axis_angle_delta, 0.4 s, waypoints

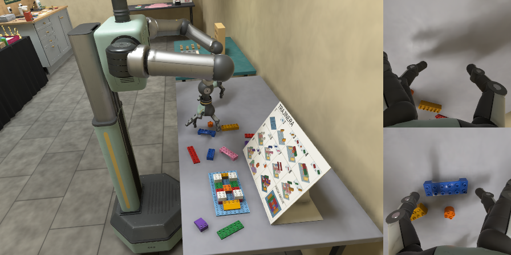R 386 -22 799, -2 1 -100, -92 40 2, 109, tips 0 -64 145, 23 103 129, 0 62 147, -23 101 130. L 475 260 820, 0 1 -100, 92 39 0, 76, tips 0 48 145, 23 -102 129, 0 -46 146, -23 -101 131. Base. Camera 273 -1119 1558, 3 82 -57, 100 -7 -6

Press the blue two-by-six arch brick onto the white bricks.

right position: 0.1 0.0 -2.7; gripper: 8.7; thumb: 0.0 1.2 0.0; index: 0.0 0.0 0.0; middle: 0.0 -1.1 0.0; ring: 0.0 0.1 -0.1
left position: 0.0 0.0 0.0; gripper: 7.6; thumb: 0.0 0.0 0.0; index: 0.0 0.1 0.1; middle: 0.0 0.0 0.0; ring: 0.0 -0.3 -0.3
base: 0.0 0.0 0.0
